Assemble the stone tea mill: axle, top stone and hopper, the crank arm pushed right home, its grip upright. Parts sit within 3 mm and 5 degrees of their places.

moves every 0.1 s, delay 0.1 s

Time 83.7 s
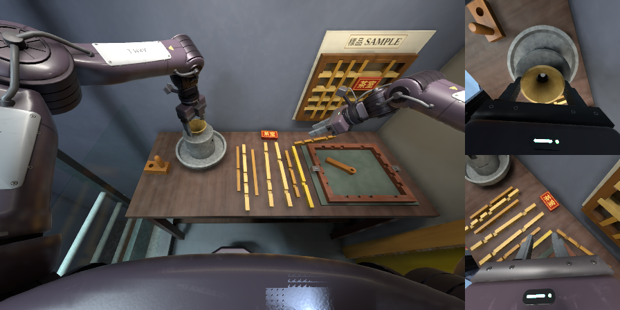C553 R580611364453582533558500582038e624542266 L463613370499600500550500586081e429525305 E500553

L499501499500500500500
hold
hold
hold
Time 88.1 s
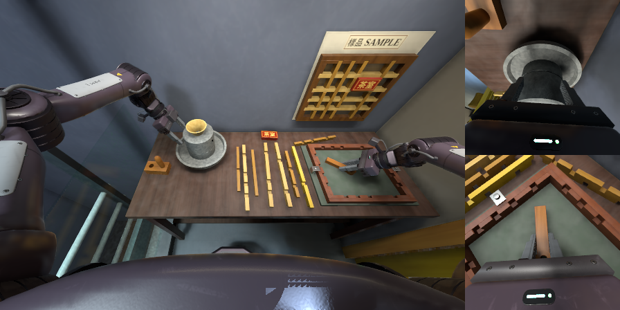C553 R624648346453582533558500581023e626552260 L446626372547588494512500599076e407544301 E500553

R480459500
R462465500500498500500
R446476501
R438485502499497500500
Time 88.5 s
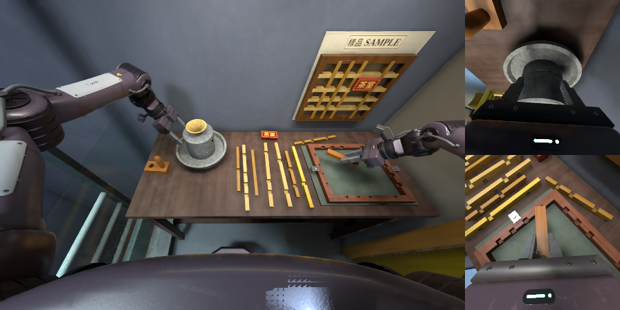C553 R615633347453582533557500582023e628549254 L446626372547588494512500599076e407544301 E500553

R436490502500496500500
R436492502500497500500
R437492501500497501500e494494516
R437492501500497501500
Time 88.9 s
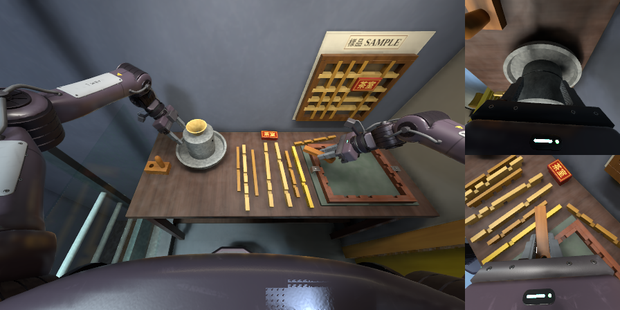C553 R588628348452582530554500584023e628549254 L446626372547588494512500599076e408544301 E500553

R437491502501497500500
R436492501500497500500
R436492501500497500500
R437492501500497500500e481493536
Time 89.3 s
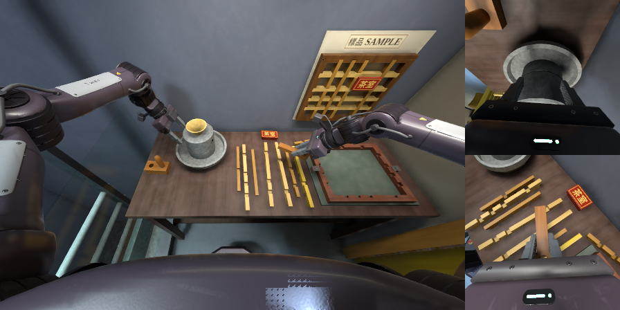C553 R560625350451582528550501587023e625545264 L446625372547588494512500599076e408544301 E500553

R437492502501497501500e479492536
R437492502501497501500
R438493502500497500500
R438494502500497500500
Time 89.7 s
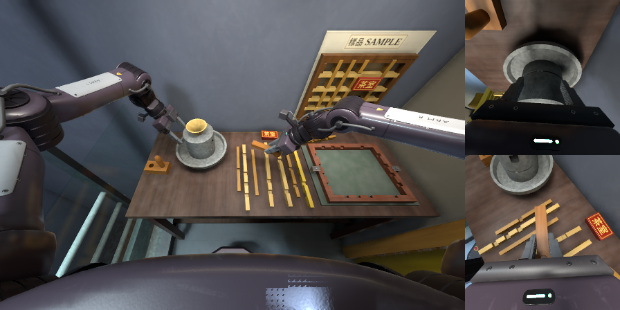C553 R532622351449582526546500589023e616543279 L446626372547588494512500599076e408544301 E500553

R439497504501497500500
R444503505
R453507507e463503528
R468510507500500501500
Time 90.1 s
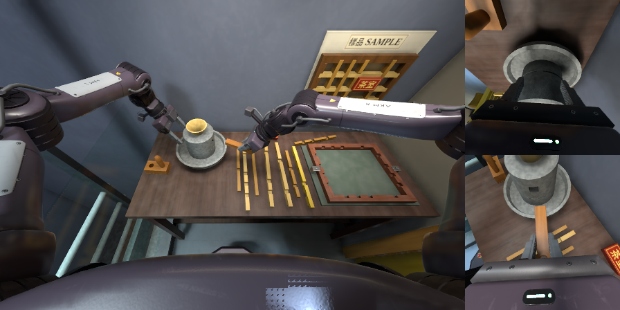C553 R506622353448582524542500591023e601543295 L446625372547588494512500599076e408544301 E500553

R482509506
R493505502
R499501500
hold
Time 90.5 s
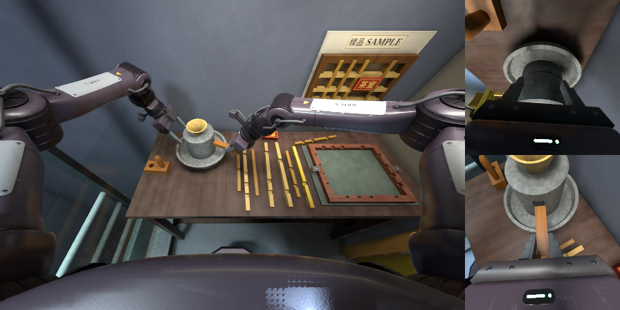C553 R496626355448582524542501591023e593544300 L446626372547588494512500599076e408544301 E500553

hold
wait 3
R503499499
hold
hold
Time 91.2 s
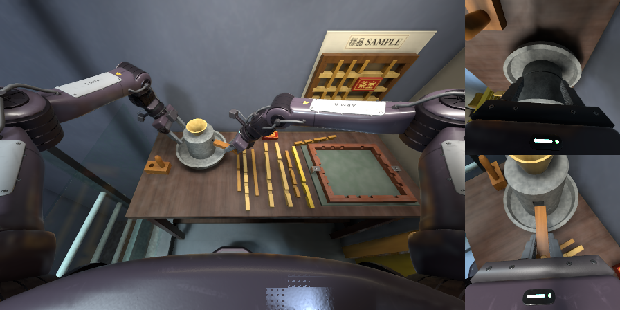C553 R496626355448582524542501591023e593545300 L446626372547588494512500599076e408544301 E500553

hold
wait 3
R499499499 L501499498
R497499499500501500500 L502499498
R496499498 L503499498
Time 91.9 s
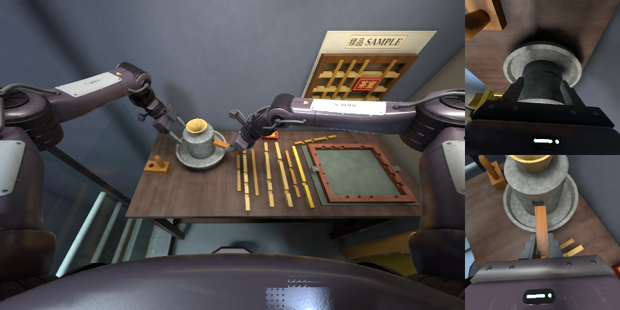C553 R496626356448582524542501591023e593545300 L446625372547588494512500599076e408544301 E500553

R496499498500501500500 L504499498
R496499498 L505499498
R496499500 L505499498
R496499501 L504499498500499500500
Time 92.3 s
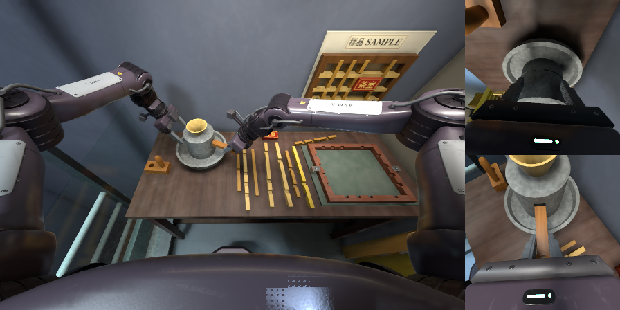C553 R494626355448582524543501590023e591545301 L448625372547588494512500599076e408544301 E500553

R496499502
R496499502
R495499501 L501499498
R494499501
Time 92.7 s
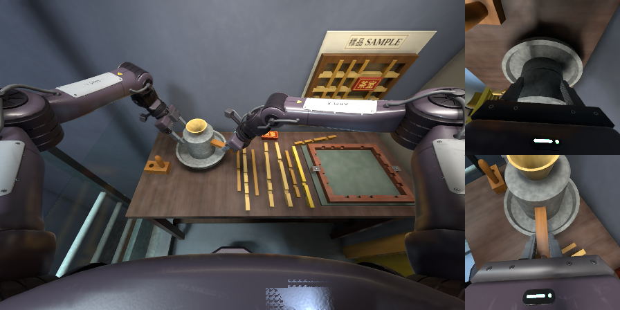C553 R492626356448582524543501590023e589545302 L448625372547588495511500599076e408544301 E500553

R494499502
R495499502
hold
R501499498 L501499498
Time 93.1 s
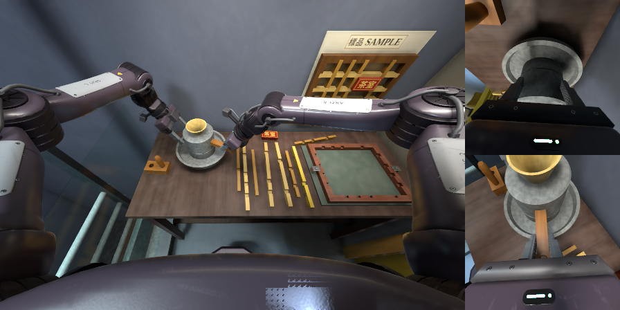C553 R490626357449582524543501590023e588545303 L448625372547588495511500599076e408544301 E500553

hold
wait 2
L500499498
hold
R499499499 L501499498
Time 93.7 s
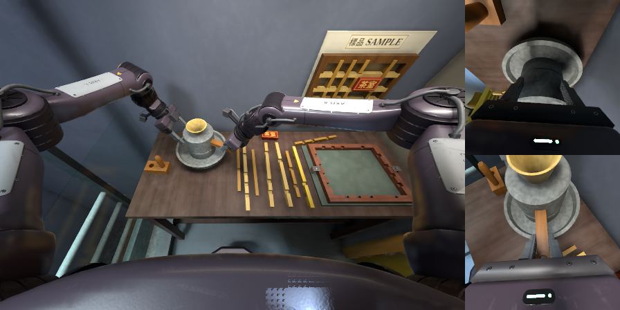C553 R490626357448582524544501590023e588545303 L448625372547588495511500599076e408544300 E500553

R495499501 L503499497
R491499503 L504499497
R488499505
R488499505
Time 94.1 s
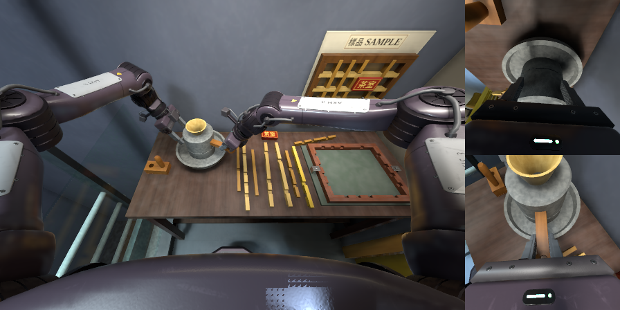C553 R489626358449582524543501590023e586545304 L448625372547588495511500599076e407544301 E500553

R488499505
R489499504
R491499503
R494499502
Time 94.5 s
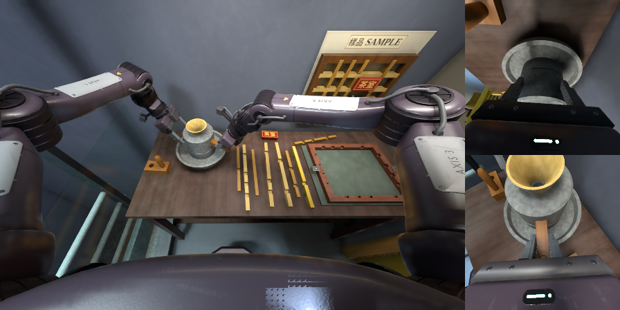C553 R485626360449582524543501590023e582545305 L448625372547588495511500599076e407544300 E500553

hold
R496499501
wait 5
R499499500501500500515 L502499498500500500500
R502499499500500500500 L500499498
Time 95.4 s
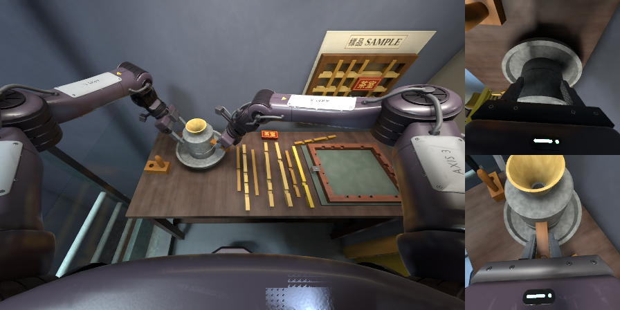C553 R484626360449582524543501590023e581546306 L448625372547588496510500599077e407544301 E500553

L500499498500500500500
hold
hold
hold
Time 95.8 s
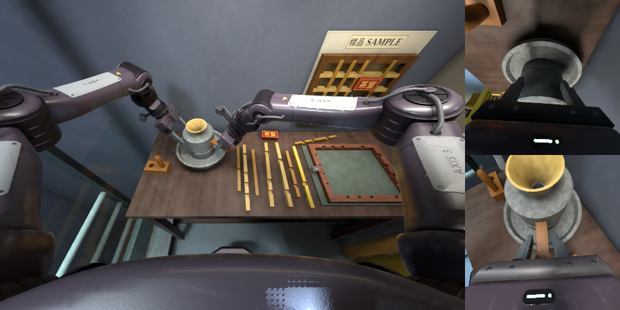C553 R485626360449582524543501590038e582545305 L448625372546588496510500599076e407544300 E500553

hold
L500499499
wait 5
L503499498
hold
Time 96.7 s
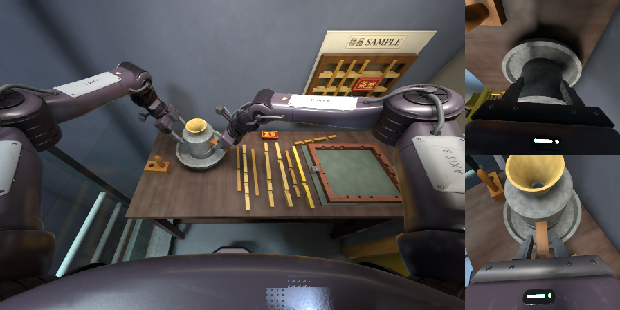C553 R485626360449582524543501590038e582545305 L448625372547588496510500599076e407544300 E500553

hold
L502499498
hold
L502499498500500500490
R502491499 L496497499500500500490
R502480498500500500540 L488494499500500501490
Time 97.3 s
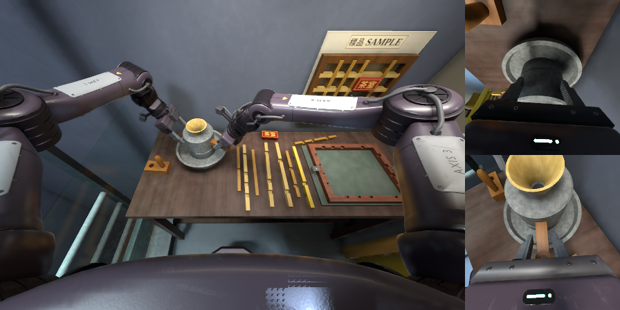C553 R485626360449582524543501590038e582545305 L448625372546588496510500599076e407544300 E500553

R507470492499500498540 L477489494501501503500
R514466484498500496540 L470486488503504505479
R525473473496500490540 L471486481505507509500
R535485463492500483540 L477488475506511513500
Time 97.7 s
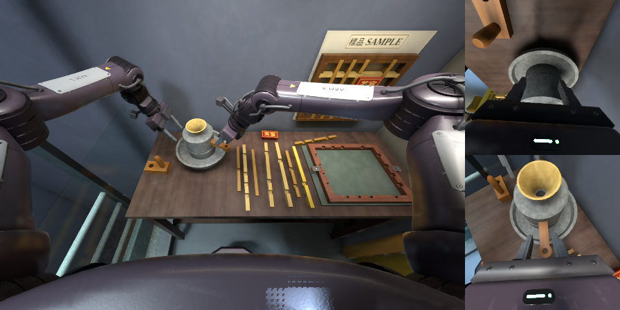C553 R488614357451584523543501590038e585539303 L439621370543590496513498599066e403540297 E500553

R541495456490500480538 L479488467505514516500
R545501452490500479500e499478494 L480487461505515518500
R547503450491500480500e501480493 L483490463504515518500
R546502451491500481500e501480492 L486496469503513516500
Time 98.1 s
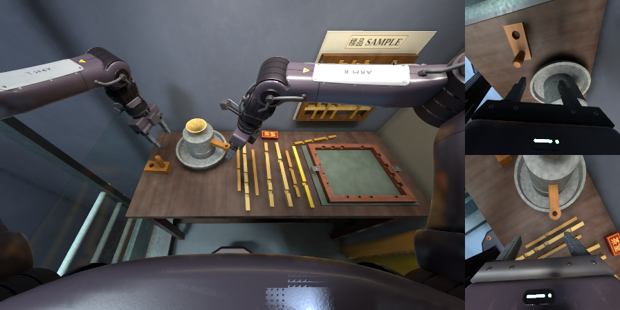C553 R504611339476596511543500590090e587528300 L429616357521598498533495594066e393532287 E500553

R541502458492500485500e501480491 L490506476502511512500
R533501466495500489500e503482490 L492516482501508509500
R523501475497500494500e504486491 L495519488500504505500
R515501483e505491492 L499517495
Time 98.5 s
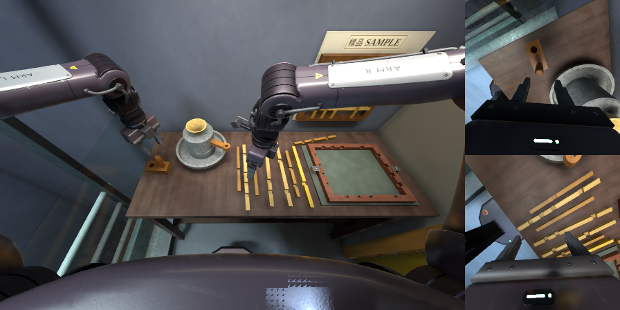C553 R521611321498600502544499590090e589520296 L423619347501600500549499587049e389530283 E500553

R508500491499500499500e502495496 L501510499
R503500496
L501499499
hold
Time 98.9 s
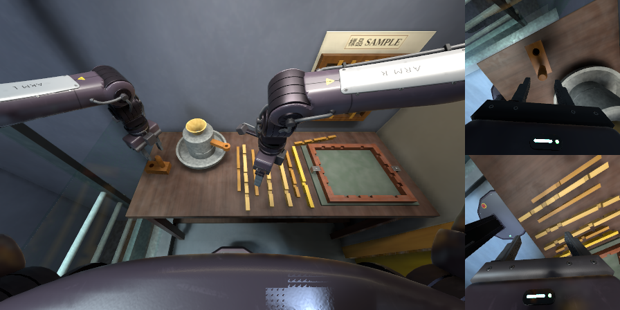C553 R525612317500600500544500590090e591517293 L423624345500600500550500587049e389532283 E500553

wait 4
L501499500
hold
hold
hold
